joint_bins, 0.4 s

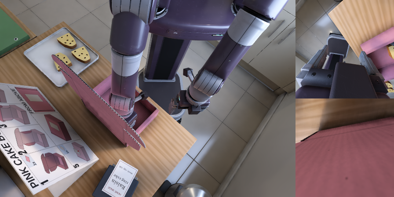R joints 16 43 29 92 1 16 29, 422 -289 57, -2 1 -100, -71 -71 0, 66. L joints -36 40 21 88 0 32 36, 410 -61 137, 0 0 -100, 0 -100 0, 94. Torso joints 780. Base. Camera 644 -283 782, -40 12 -91, 5 99 11

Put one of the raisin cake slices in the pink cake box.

127 150 131 112 123 119 133 217 128 128 128 128 128 128 128 255 128 128 128 128
